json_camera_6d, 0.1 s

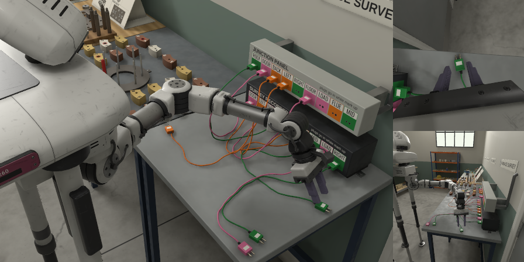R 355 182 1242, 39 88 27, -63 47 -61, 38. Base. Camera 941, 0 -80 -60
{"arm": {"position": [0.355, 0.182, 1.242], "rotation": [0.669, -0.069, -0.740, -0.631, 0.474, -0.615], "gripper": 0.038}, "base": [0.000, 0.000, 0.000]}

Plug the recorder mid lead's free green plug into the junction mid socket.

{"arm": {"position": [0.356, 0.185, 1.244], "rotation": [0.671, -0.070, -0.738, -0.628, 0.475, -0.616], "gripper": 0.038}, "base": [0.000, 0.000, 0.000]}
